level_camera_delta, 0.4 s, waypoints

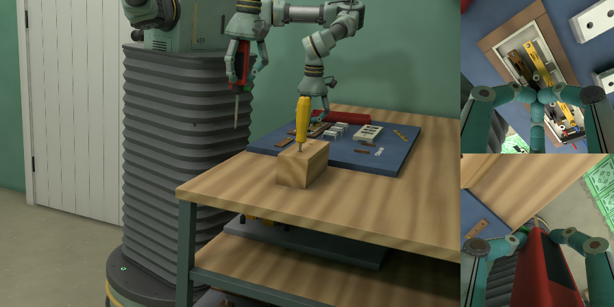R 33 162 1269, -6 100 0, -99 -6 8, 37, tips 0 -23 144, 25 12 146, -27 11 146. L 275 340 1630, 3 100 6, 91 0 -42, 3, tips 0 9 133, 8 -5 133, -9 -5 133. Base. Camera 1180, 2 27 96, 100 -6 0

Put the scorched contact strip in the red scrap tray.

R500499501500500500485t500524487i464483477m538482475 L507494520502498500497t500493495i490506492m511505492
